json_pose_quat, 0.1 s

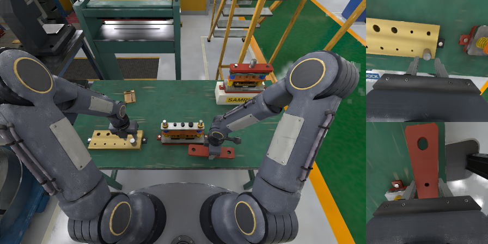R 347 -138 56, 0 0 -100, -100 9 0, 56. L 400 257 97, 0 0 -100, 0 -100 0, 41. Base. Head 0 56. Camera 45 0 766, 56 0 -83, 0 -100 0
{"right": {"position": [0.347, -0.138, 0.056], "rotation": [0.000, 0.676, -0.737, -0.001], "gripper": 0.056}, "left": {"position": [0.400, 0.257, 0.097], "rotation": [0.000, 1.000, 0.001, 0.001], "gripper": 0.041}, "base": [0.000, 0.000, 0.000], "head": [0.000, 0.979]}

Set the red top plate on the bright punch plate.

{"right": {"position": [0.350, -0.134, 0.104], "rotation": [-0.001, 0.676, -0.737, -0.002], "gripper": 0.046}, "left": {"position": [0.399, 0.257, 0.097]}}
